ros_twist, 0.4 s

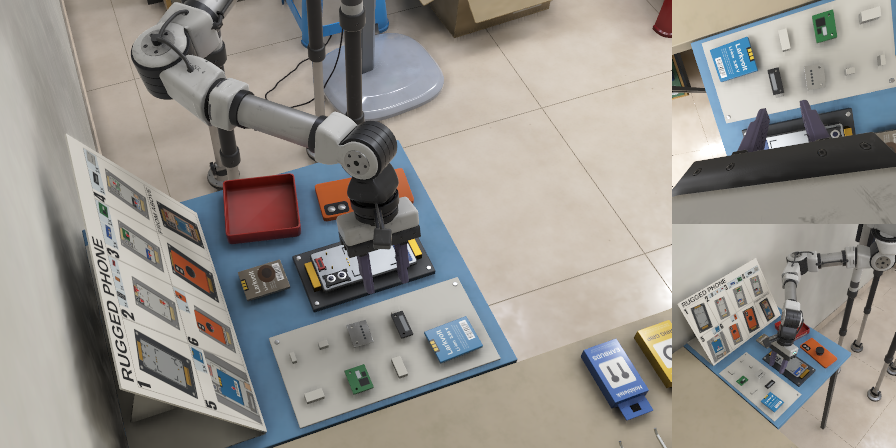R 838 -58 74, 36 0 -93, -2 -100 -1, 44. Camera 1444 -333 1126, -56 18 -81, 34 94 -2

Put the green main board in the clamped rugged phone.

twist: {linear: {x: 0.172, y: -0.151, z: -0.004}, angular: {x: -0.01, y: -0.01, z: 0.02}}
gripper: {position: 0.044}
